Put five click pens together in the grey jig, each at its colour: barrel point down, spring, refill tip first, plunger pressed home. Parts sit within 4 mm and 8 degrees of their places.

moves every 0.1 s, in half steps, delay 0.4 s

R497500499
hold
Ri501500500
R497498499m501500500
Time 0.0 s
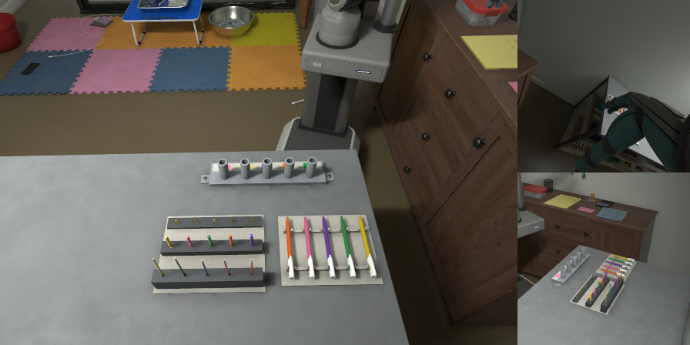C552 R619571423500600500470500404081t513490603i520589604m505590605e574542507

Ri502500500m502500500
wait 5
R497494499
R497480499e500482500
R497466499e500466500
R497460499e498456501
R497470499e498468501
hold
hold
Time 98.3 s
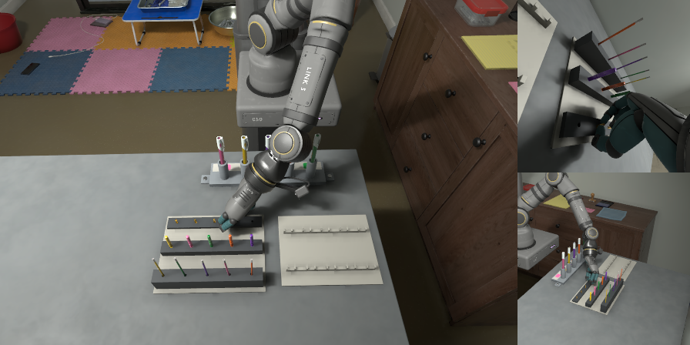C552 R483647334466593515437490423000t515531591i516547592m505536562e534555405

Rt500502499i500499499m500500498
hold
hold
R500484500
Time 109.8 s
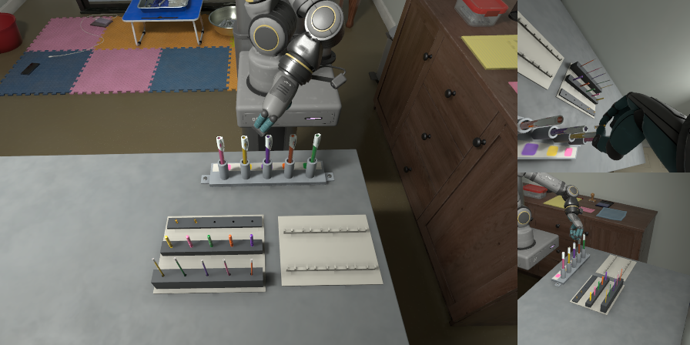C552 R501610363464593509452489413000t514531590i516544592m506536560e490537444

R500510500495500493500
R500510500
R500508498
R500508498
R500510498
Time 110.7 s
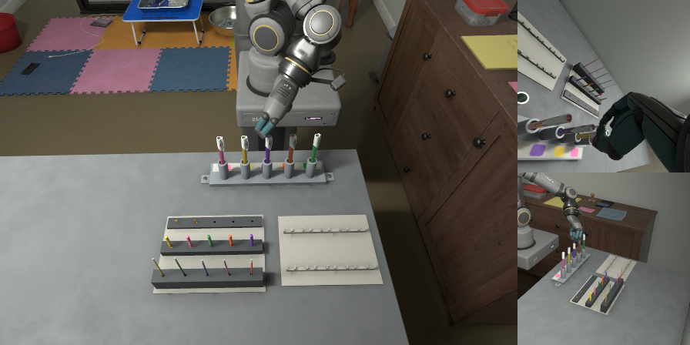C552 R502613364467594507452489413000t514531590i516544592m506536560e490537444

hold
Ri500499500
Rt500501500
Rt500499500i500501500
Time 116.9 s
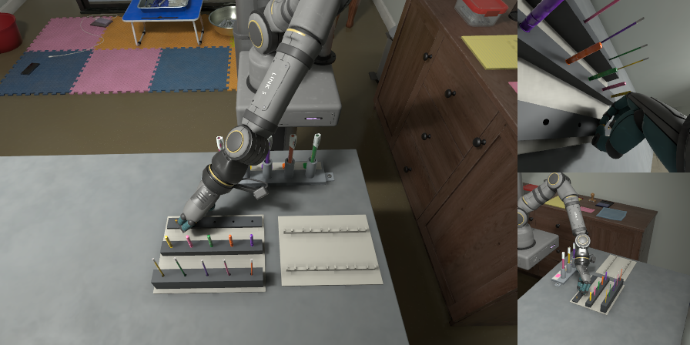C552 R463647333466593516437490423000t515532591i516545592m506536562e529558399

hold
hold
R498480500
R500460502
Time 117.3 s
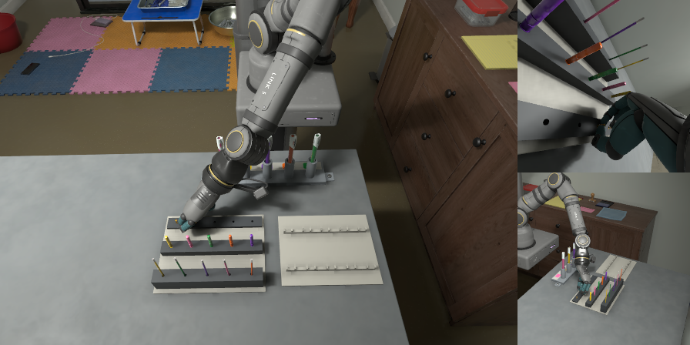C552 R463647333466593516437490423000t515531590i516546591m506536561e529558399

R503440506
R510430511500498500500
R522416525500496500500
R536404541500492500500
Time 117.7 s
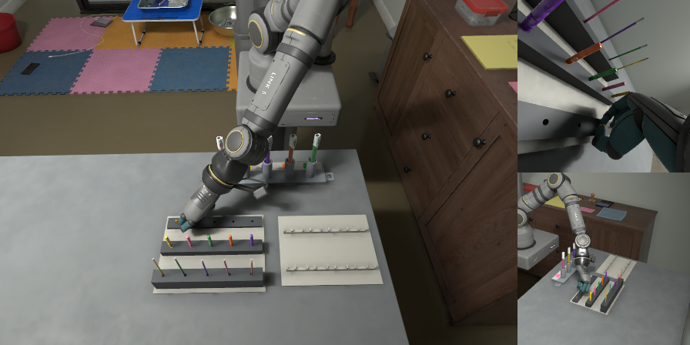C552 R463646333466593516437490423000t515531590i516545592m506536560e529557399

R546396554500490500500
R549396559500490500500
R547410560502492500500
R547430558504492499500e339464611
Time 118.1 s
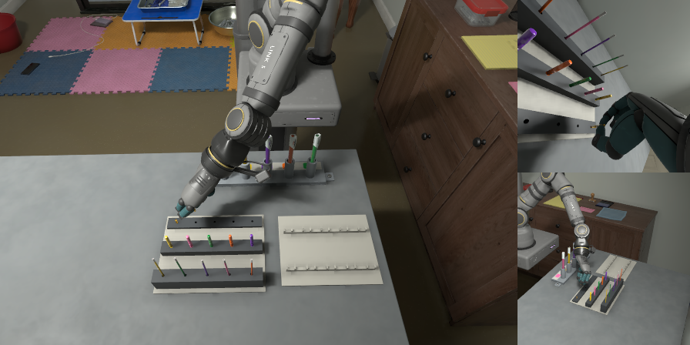C552 R465634335466593515438490422000t515531590i516545592m506536560e527549408

R550450561504490499500e314492594
R559466572500486500500e330516584
R564480575498486500500e381526570
R554500565498488502500
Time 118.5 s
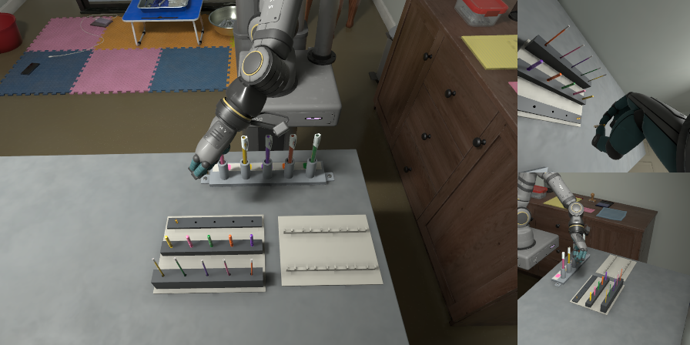C552 R474615345465593512443489419000t515531590i516545592m506536560e518537430

R537514543500492502500
R519514521
R507508507
hold
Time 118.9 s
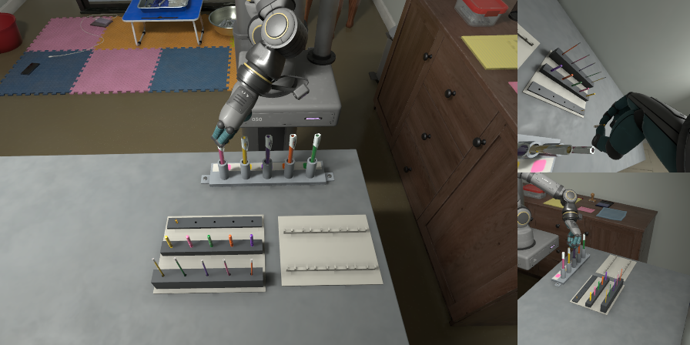C552 R484609358465593510449490414000t515531590i516545592m506536560e488537446

hold
hold
R500502498498500498500
R500506498
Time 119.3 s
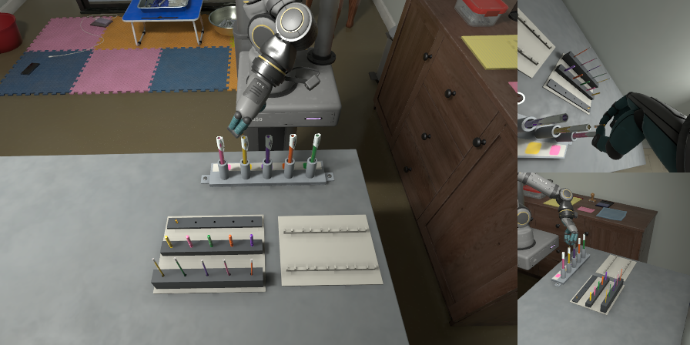C552 R489611363464593509453490412000t515531590i516545592m506536560e484539449

R500508498498500498500
R500510498
R500510498
R500510498
R500508498
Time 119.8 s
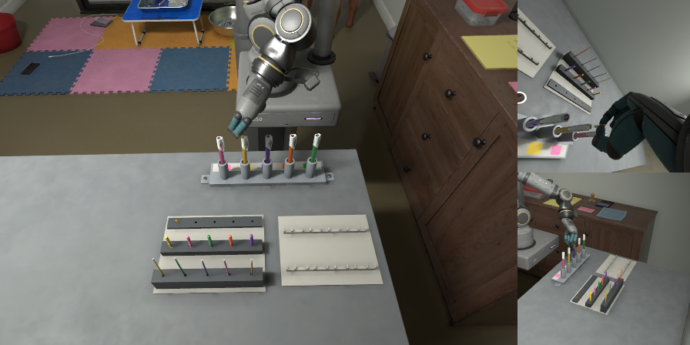C552 R489611363464593508453489413000t515531590i516545592m506536560e484539449

R500508498i500498499
R500506500
hold
hold
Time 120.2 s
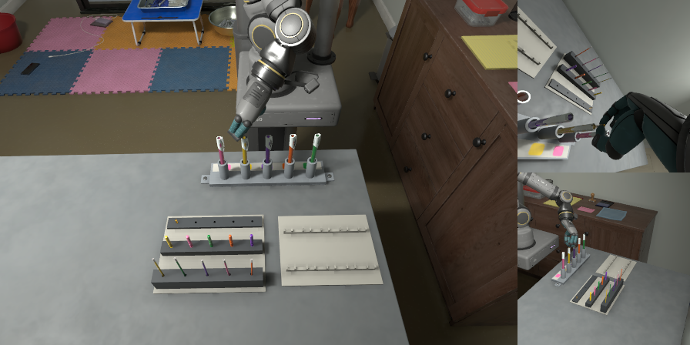C552 R489613363465593508452489413000t515531590i516545592m506536560e485539448

hold
Ri500499500
Ri500499500
Rt500499500i500501500
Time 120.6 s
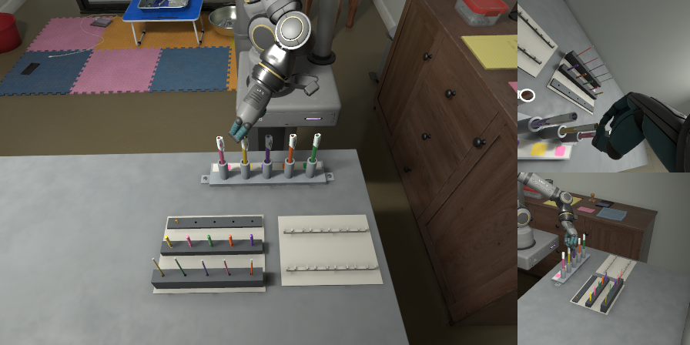C552 R489614363465593508452489413000t515531590i516545592m506536560e486538448

Rt500498500
Rt500497500i500502500
Rt500497500i500503500
Rt500495500i499507500
Rt500497500m500500501
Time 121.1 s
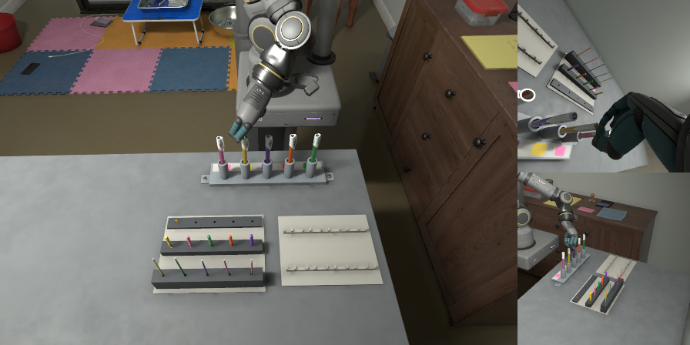C552 R489614363465593508452489413000t515531591i516545592m506536560e486538448

Rm500500502
hold
hold
hold
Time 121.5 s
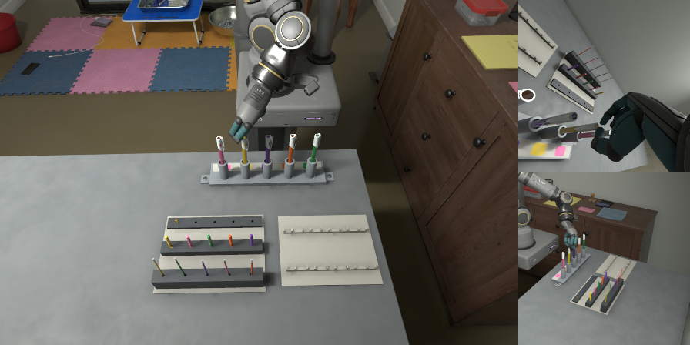C552 R489614363465593508452489413002t515527591i516548592m506536560e486538448

R498496498
R495480495
R486464488500502500500
R460466465502510500500
R433482443502516500500e541484464
R424502435502516500500
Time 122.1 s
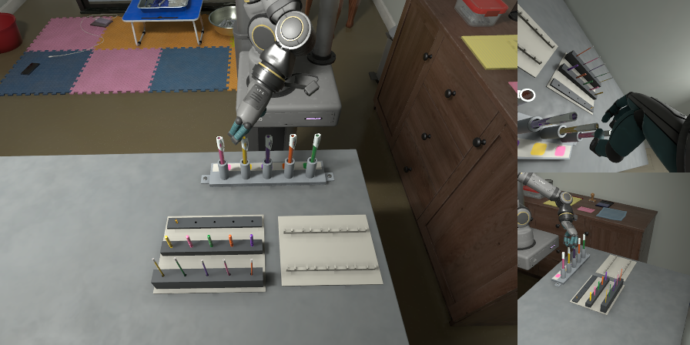C552 R489614363465593508452489413007t515525591i515553592m506536562e486538448

R428514438500514500500
R433520443500514502500
R435534443498512502500e676512403
R432550439496510503500
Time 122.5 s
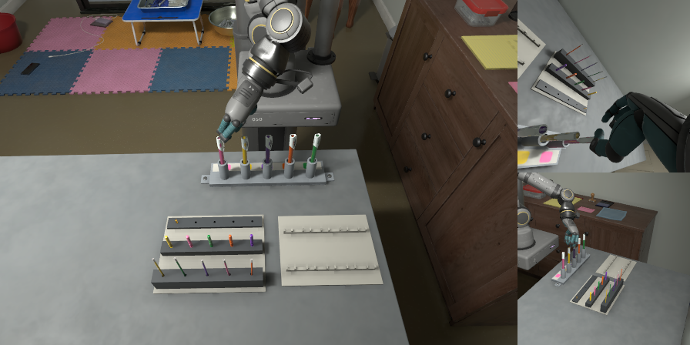C552 R483609358466593511448490415007t515525591i515553592m506536562e488537446

R429580442
R429598444500506500500
R438604451
R447600457500504500500
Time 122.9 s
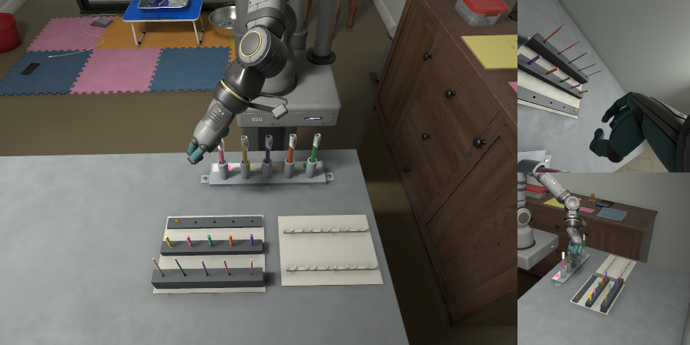C552 R471612348466593514441491420007t515525591i515553592m506536562e513536433

R459588470
R473574480498502498500
R484550488
R493526495
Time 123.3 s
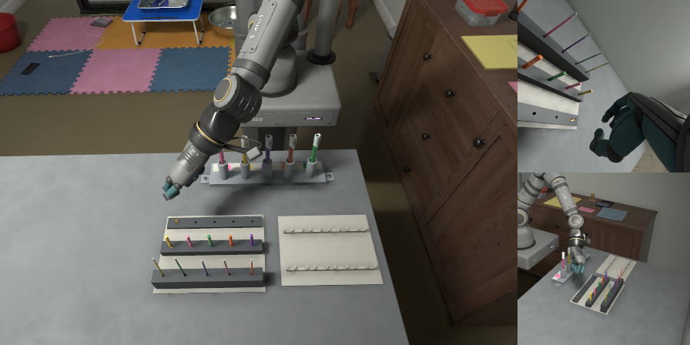C552 R459628338466593516438490422007t515525591i515553592m506536562e523546411

hold
R498502500
hold
hold
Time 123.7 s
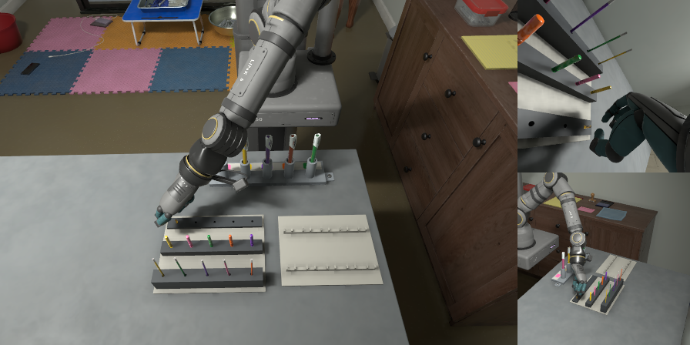C552 R453641333467593516436490423007t515525591i515553592m506536562e523555399

R498508500
R498514500
R498520500
R500520500
R500516500
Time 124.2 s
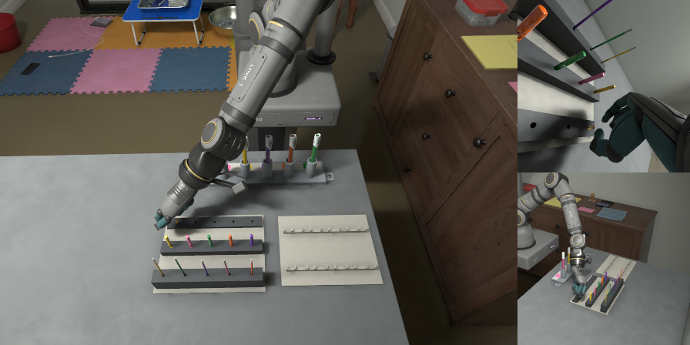C552 R453642333467593516436490423007t515525591i515553592m506536562e523556398

R500510500
hold
hold
hold
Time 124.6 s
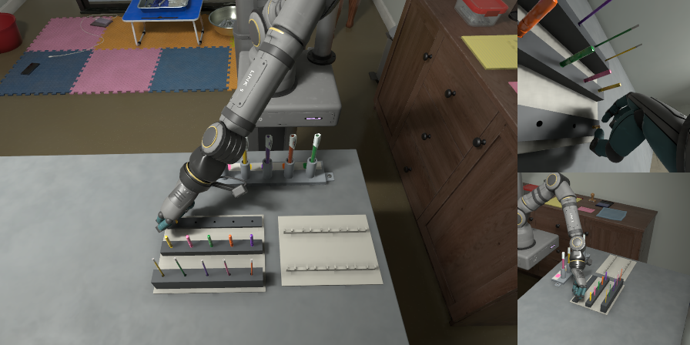C552 R453646333467593516436490423007t515525591i515553592m506536562e524558397

Rt500504500i500497500
Rt500506500i501495500
Ri501495500
Ri501495500
Rt500502500i500495500
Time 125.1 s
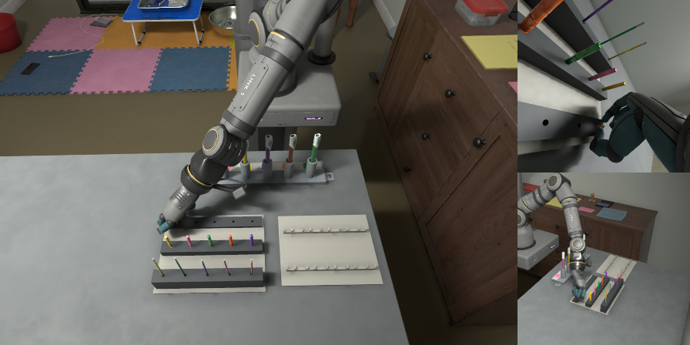C552 R453647333467593515436490423007t515526591i515553592m506536562e524559396

Rt500502500i500495500
Rt500503500i500496499
Rt500500499i500499499
Rm500500499
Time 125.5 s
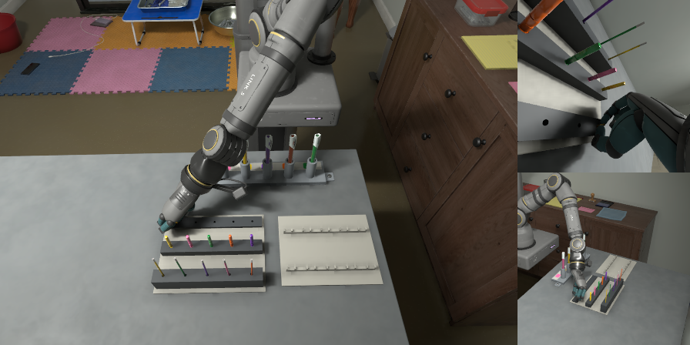C552 R453647333467593516436490423000t515531591i516547592m506536562e524559396

Rm500500498
Rt500501499i500498499
hold
hold
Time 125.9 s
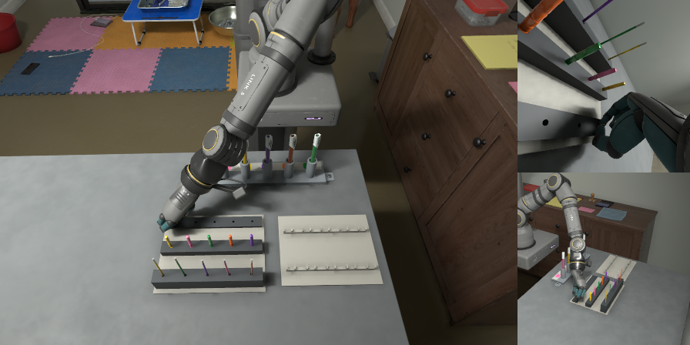C552 R453647333467593516436490423000t514531591i516545592m506536562e524559396

R500480500
R500460500
R503442504500498500500
R508432511
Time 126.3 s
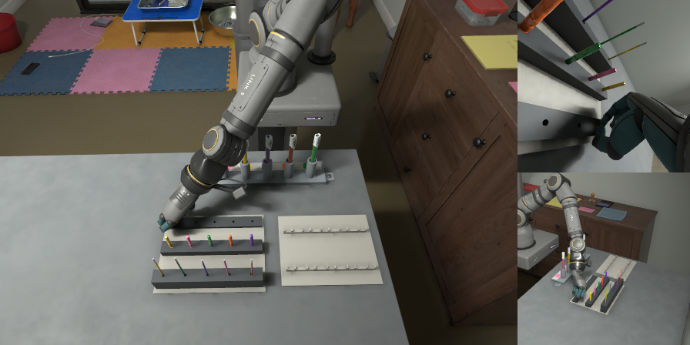C552 R453647333467593516436490423000t514531590i516545592m506536560e524559396

R520418525500494502500
R532404540500494502500
R540396553500492500500
R543396556500492500500
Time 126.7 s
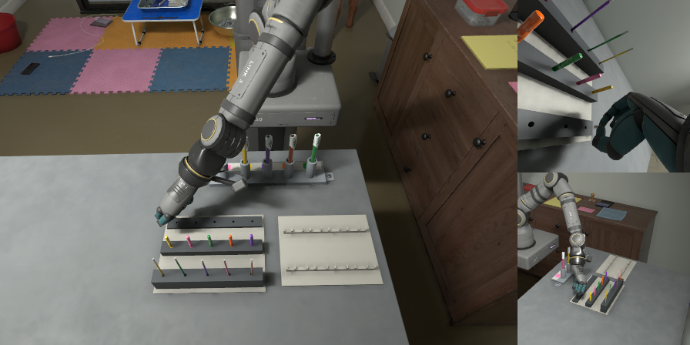C552 R453640334467593515437490423000t514531590i516545592m506536560e523555399

R541414557502490500500e442442626
R538434553504492499500e391454621
R536450549504492497500e341476613
R545462558502490500500e329502612
